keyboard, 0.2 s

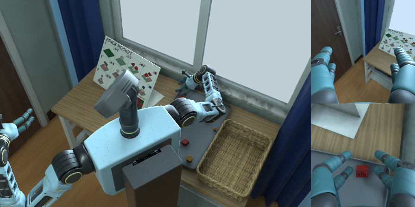R 150 1396 1293, -59 79 20, 32 0 95, 42, tips 19 -29 131, 19 29 131, -19 30 131, -19 -29 132. L -530 955 744, -10 27 96, 99 6 9, 112, tips 19 66 131, 19 -66 131, -19 -66 131, -19 66 131. Base. Camera 1467, 0 76 64, 100 0 0

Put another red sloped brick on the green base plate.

R> d1 f18 s3 x1
